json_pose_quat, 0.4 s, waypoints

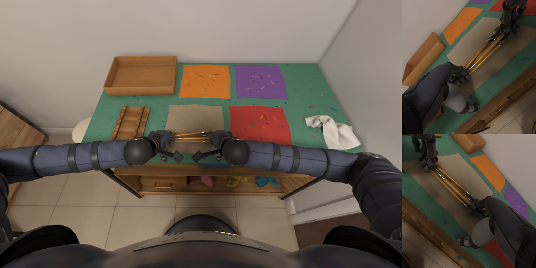R 423 -56 798, 1 0 -100, 98 20 1, 59, tips 15 10 124, 21 84 126, 4 84 125, -13 85 122, -28 87 109. L 424 128 798, 2 -1 -100, -98 21 -2, 60, tips 15 -10 125, 21 -84 125, 4 -84 126, -13 -85 121, -28 -87 109. Base. Head 0 58. Camera 119 0 1404, 53 0 -85, 0 -100 0
{"right": {"position": [0.423, -0.056, 0.798], "rotation": [0.006, 0.632, 0.775, 0.005], "gripper": 0.059, "thumb": [0.015, 0.010, 0.124], "index": [0.021, 0.084, 0.126], "middle": [0.004, 0.084, 0.125], "ring": [-0.013, 0.085, 0.122], "little": [-0.028, 0.087, 0.109]}, "left": {"position": [0.424, 0.128, 0.798], "rotation": [0.004, -0.628, 0.778, -0.008], "gripper": 0.060, "thumb": [0.015, -0.010, 0.125], "index": [0.021, -0.084, 0.125], "middle": [0.004, -0.084, 0.126], "ring": [-0.013, -0.085, 0.121], "little": [-0.028, -0.087, 0.109]}, "base": [0.000, 0.000, 0.000], "head": [0.002, 1.014]}

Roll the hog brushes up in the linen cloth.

{"right": {"position": [0.437, -0.056, 0.798], "thumb": [0.015, 0.009, 0.124], "index": [0.021, 0.084, 0.125]}, "left": {"position": [0.440, 0.128, 0.798], "index": [0.021, -0.085, 0.125], "little": [-0.028, -0.088, 0.109]}, "head": [0.003, 1.013]}
